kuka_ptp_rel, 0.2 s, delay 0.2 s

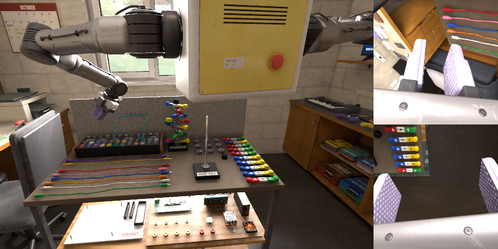R joints 124 84 -112 125 99 -98 40, 366 -420 471, 0 0 -100, 0 -100 0, 94. L joints 91 60 -123 107 55 -90 19, 452 465 243, 1 63 -78, -61 -61 -50, 24. Torso joints 509. Camera -514 268 528, 91 -23 -36, -25 -97 -1

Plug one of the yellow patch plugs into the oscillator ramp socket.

R: PTP_REL {A1 0.11, A2 -0.04, A3 0.09, A4 -0.05, A5 0.13, A6 -0.15, A7 0.01}
L: PTP_REL {A1 -1.85, A2 1.76, A3 -0.13, A4 -2.41, A5 -4.13, A6 1.22, A7 -9.34}
SET_torso({t1 -1.2})
